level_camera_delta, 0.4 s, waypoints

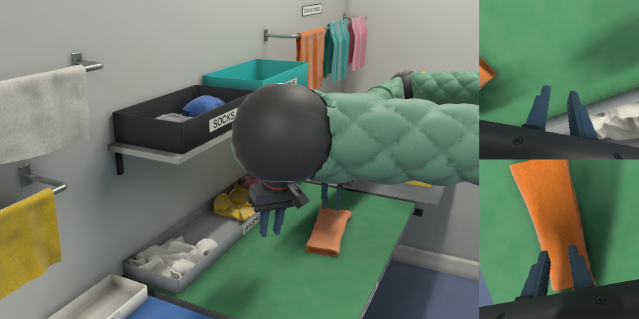R 248 596 1253, 0 100 1, -94 0 34, 26. L 65 557 1037, -9 98 15, -93 -3 -37, 24. Base. Camera 684, 0 34 94, 100 1 0

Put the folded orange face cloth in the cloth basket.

R498512498500500500574 L500500500
